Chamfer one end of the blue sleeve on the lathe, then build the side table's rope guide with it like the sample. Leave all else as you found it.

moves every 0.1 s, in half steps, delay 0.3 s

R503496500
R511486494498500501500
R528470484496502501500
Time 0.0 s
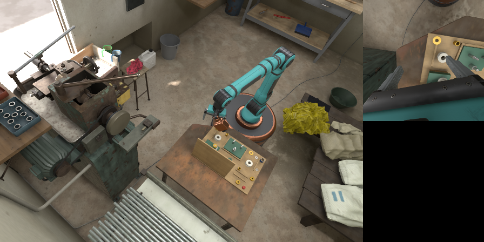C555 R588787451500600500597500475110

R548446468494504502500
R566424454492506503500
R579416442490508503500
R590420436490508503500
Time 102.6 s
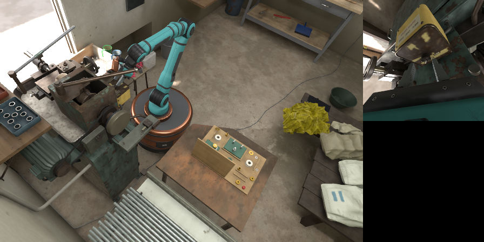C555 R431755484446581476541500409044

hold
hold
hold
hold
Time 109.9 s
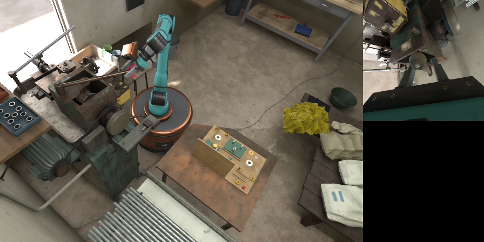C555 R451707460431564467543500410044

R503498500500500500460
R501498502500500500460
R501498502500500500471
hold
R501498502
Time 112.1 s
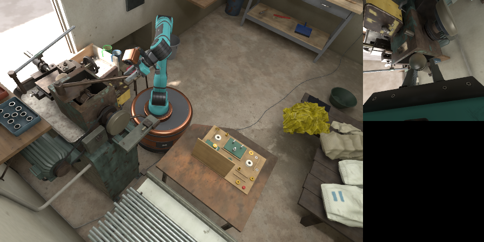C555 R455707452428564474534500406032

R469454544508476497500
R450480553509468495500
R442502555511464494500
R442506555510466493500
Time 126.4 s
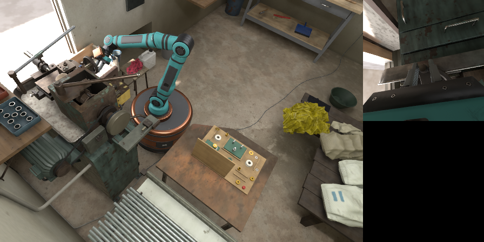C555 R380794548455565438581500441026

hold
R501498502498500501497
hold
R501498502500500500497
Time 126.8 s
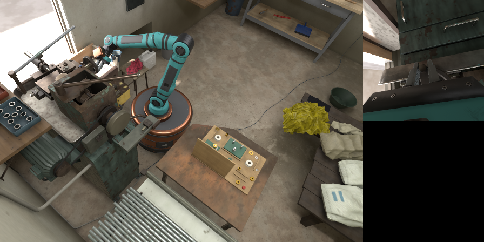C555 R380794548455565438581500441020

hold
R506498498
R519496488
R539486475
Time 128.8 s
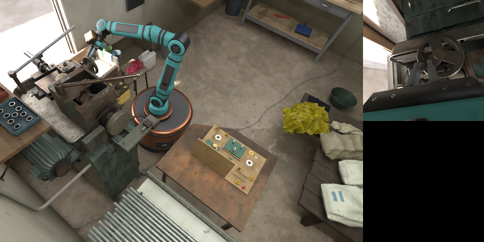C555 R369772556456564438581500442019

R586546441
R595506437
R594464438
R578432447
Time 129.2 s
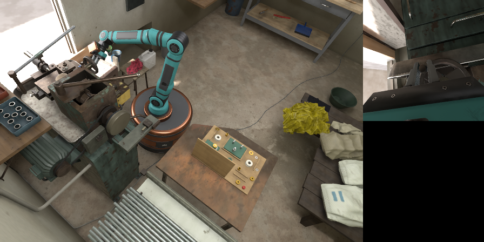C555 R375793552455564438581499441019

R554400466
R525384486
R493380508
R462392529
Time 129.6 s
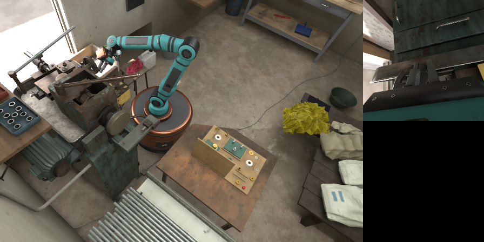C555 R389787541455565438581500441019

R434416548
R416450562
R407492569
R407536566
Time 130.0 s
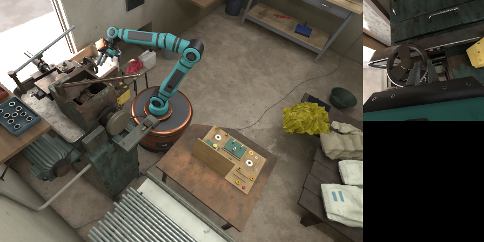C555 R388767542456565438581499442019

R423572557
R445598540
R476614518
R509616495
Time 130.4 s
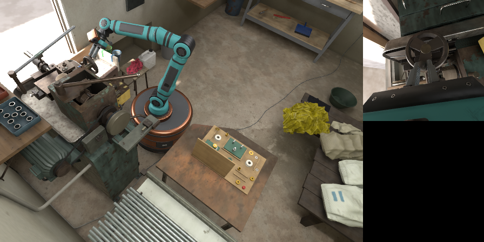C555 R375765552456565438581499442019

R542606473
R567582456
R587548443
R595508437
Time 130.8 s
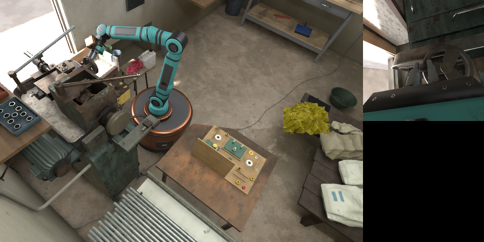C555 R369785556455564438581500441019

R594464438
R579428449
R556400464
R525384486
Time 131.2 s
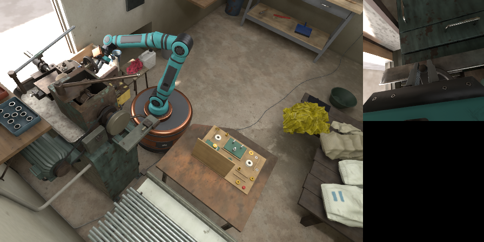C555 R381794547455564438581499441019

R493380508
R463392531
R437416549
R418448561
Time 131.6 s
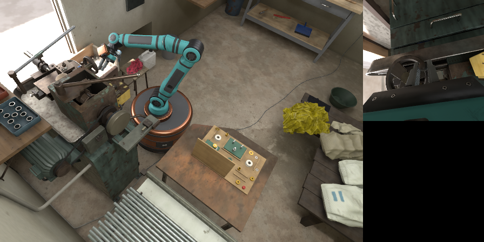C555 R391779540455565438581500441019

R407490569
R409532565
R423570557
R447598539
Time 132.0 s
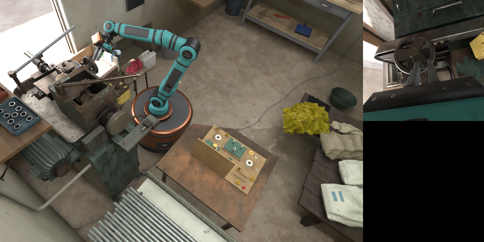C555 R383763546456565438581499442019

R476616518
R509618495
R542606473
R569582455
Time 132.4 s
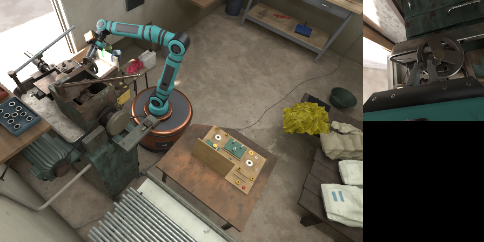C555 R369772556456564438581499442019

R589546442
R597504436
R595460440
R579428449
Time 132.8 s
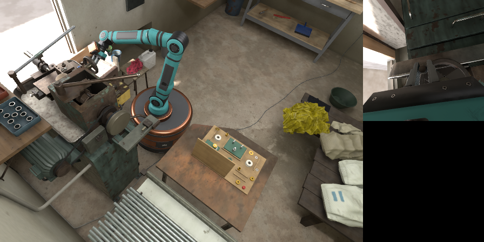C555 R373792553455564438581500441019

R554400466
R525384486
R493380508
R463392531
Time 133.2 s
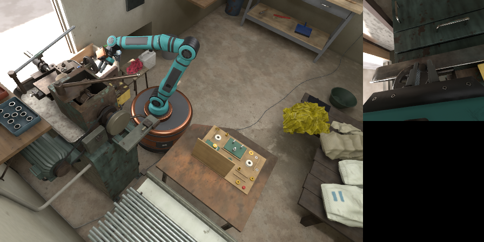C555 R389787541455565438581500441019

R437416549
R418448561
R407490569
R408530568
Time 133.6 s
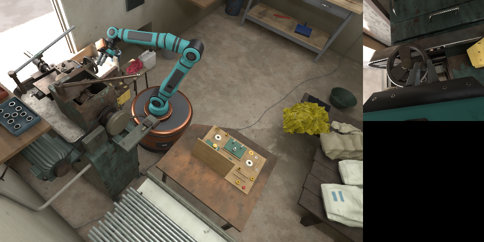C555 R388767542456565438581499442019

R423570557
R448596540
R479614519
R509616495
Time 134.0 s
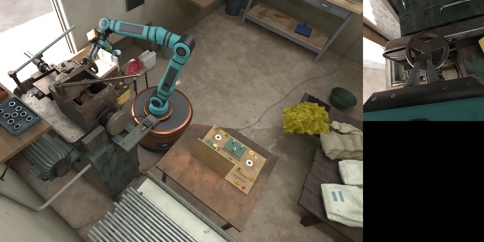C555 R375765552456565438581499442019

R544604471
R565580457
R567546456
R554516466
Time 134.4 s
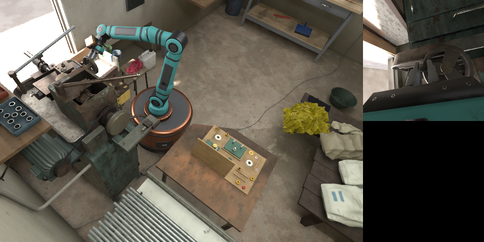C555 R368783556455564438581500441019

R532502483
hold
hold
hold
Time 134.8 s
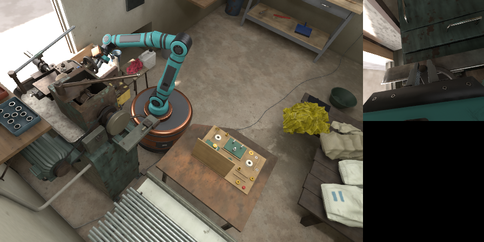C555 R378794549455564438581500441019

R506496501500500500519
hold
hold
hold
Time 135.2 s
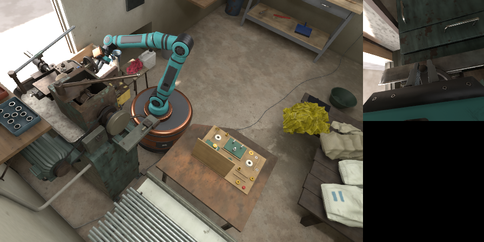C555 R379794549455565438581499441019

hold
R509488511
R517470522
R528442534500500503500
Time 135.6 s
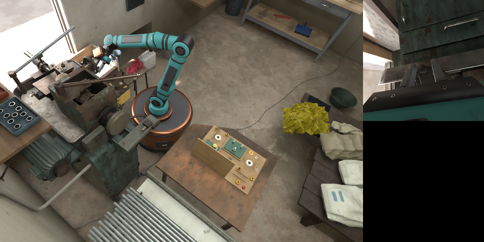C555 R380794548455565438581499441038

R532418536
R528398526495500504500
R520386510494500505500
R513380497494500505500
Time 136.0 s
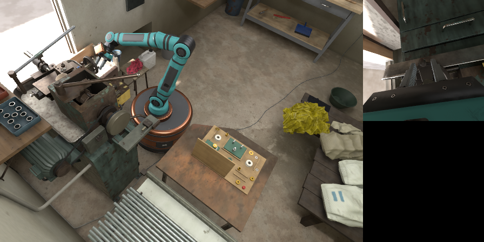C555 R383788552455564438581500441038

R510378490494500505500
R497392470492500506500
R480412445490500507500
R459448421489500506500
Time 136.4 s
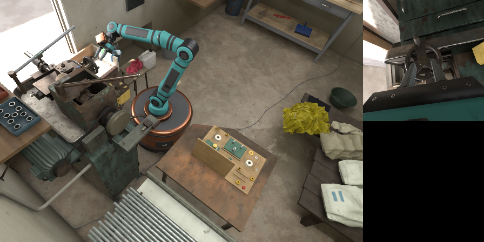C555 R386768554453561436581500441038

R448480406489500506500
R440502400490500507500
R440510400490500507500
R450510412492500506500
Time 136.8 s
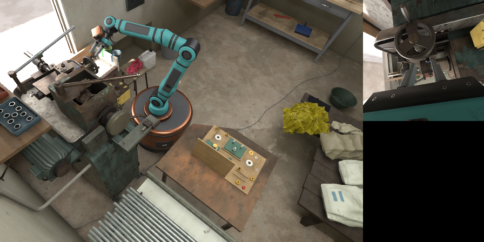C555 R380754542451556433581500441038

R460508432494500505500
R475506458
R490502480
hold
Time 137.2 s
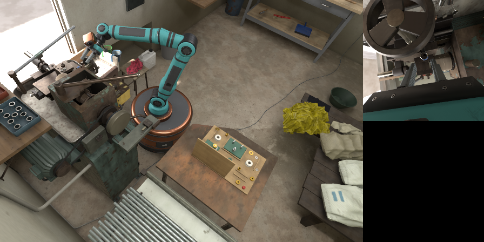C555 R372755527450552431581500441038

hold
R501498502
hold
hold
hold
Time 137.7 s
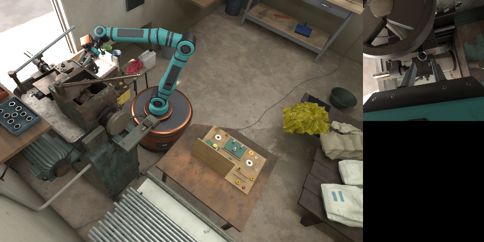C555 R369756523449550430581500441038

R500500503
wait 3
R495510491
R487520480
R481530472
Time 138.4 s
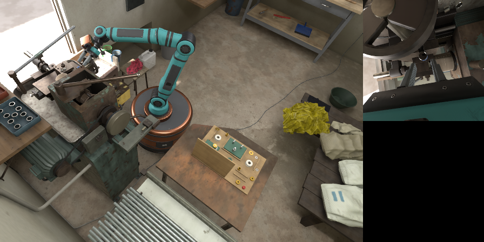C555 R369756523449550430581500441038

R481530472
R488520481
hold
hold
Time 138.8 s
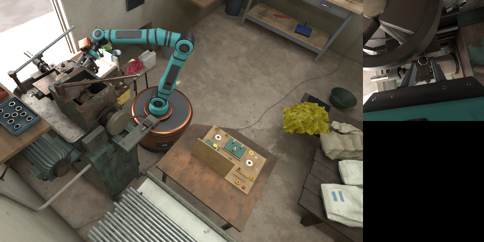C555 R366760519449550430581500441038

hold
R501498502500500500462
hold
hold
hold
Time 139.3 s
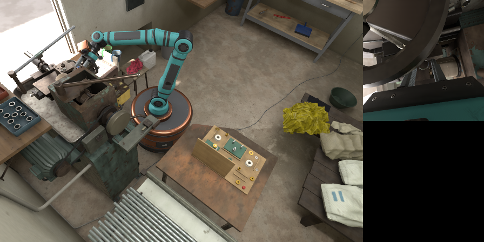C555 R365762518449550430581500441038

R501494502
R506478508
R515458516502500499500
R537444535508500494500
R559440550516500488500
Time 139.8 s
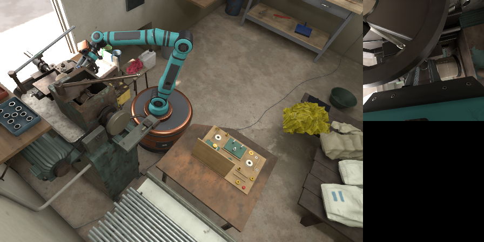C555 R365762518449550430581500441024

R579444563527500482500
R591450572533500477500
R596454575536500475500
R593456575533500474500
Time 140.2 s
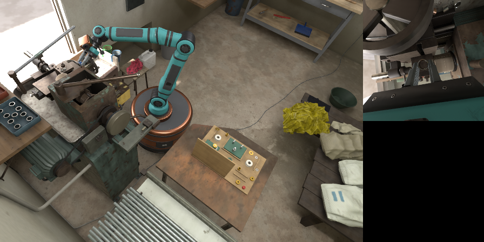C555 R372753524452557433581500441024

R580462565529500478500
R563470552524500482500
R538482533
R517492515508500494500
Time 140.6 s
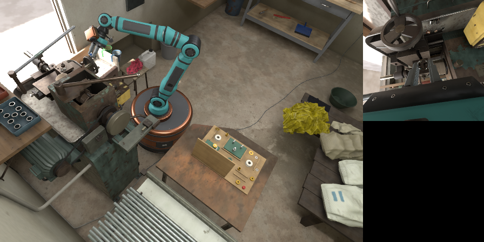C555 R386746535460573445581500441024

R504498505
hold
hold
hold
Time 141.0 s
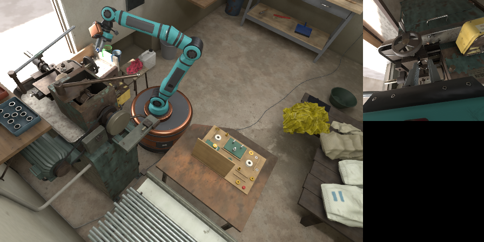C555 R395742542466582453581500441024

B497504500
B492510500
B486518500
B480526500
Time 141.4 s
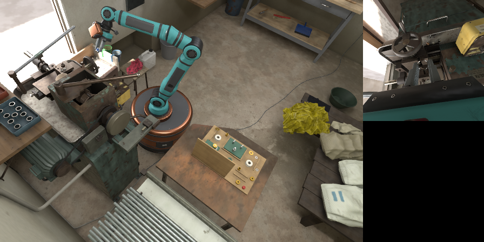C555 R394742542466582454581500441024

B475533500
B470538500
B466543500
B463547500
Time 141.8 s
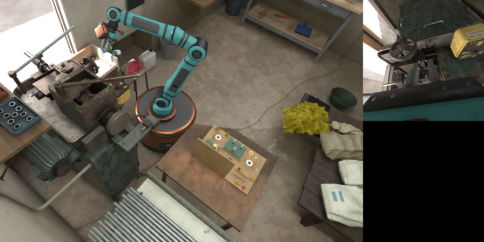C555 R408742542466582454581500441024

B460551500
B458553500
B457554500
B457555500
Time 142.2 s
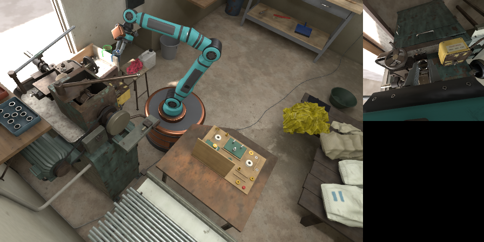C555 R430742543466582454581500441024

B458554500
B460552500
B462549500
B465545500
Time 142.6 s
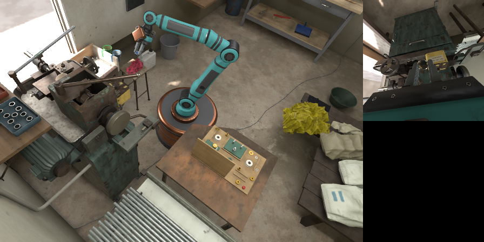C555 R460742545466582454581500441024

B469540500
B473534500
B478528500
B483521500
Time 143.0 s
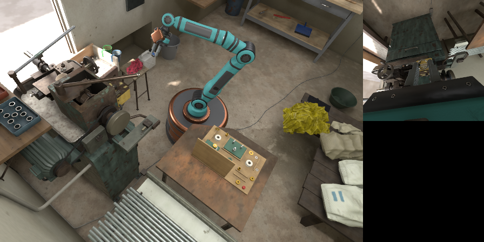C555 R487742546466582454581500441024

B489514500
hold
hold
hold
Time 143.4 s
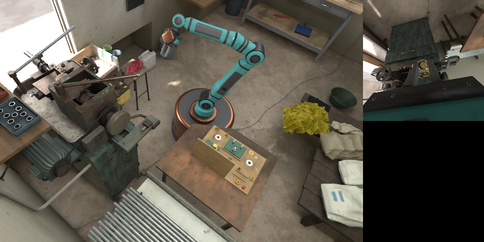C555 R501742546466582454581500441024

hold
hold
R519504485503498498500
R538512464508498497500
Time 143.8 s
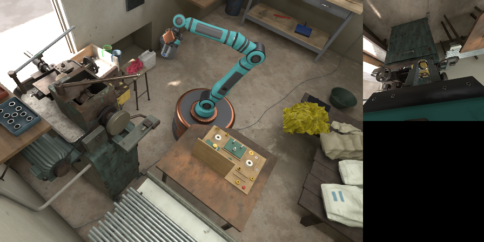C555 R501742546466582454581500441024

R562520440514496495500
R577526426517494492500
R581528422517494492500
R580528423515494491500
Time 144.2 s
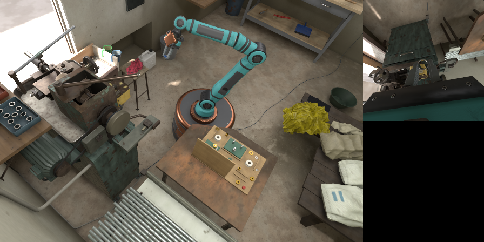C555 R505744542468584456581500442024

R577526426514494492500
R573524428514494492500
R570524431514494492500
R567524433514496492500
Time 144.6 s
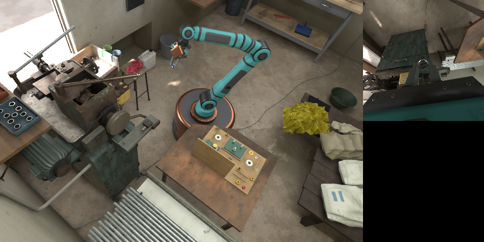C555 R521749527474591466583503445024

R567524433511496491500
R564524433511496491500
R566524432511494491500
R566524432513494490500
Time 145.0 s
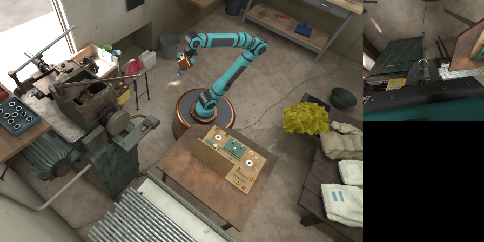C555 R531753516479594473585504447024

R569524429513494490500
R571526428515494491500
R572526427515494491500
R577528423515494491500
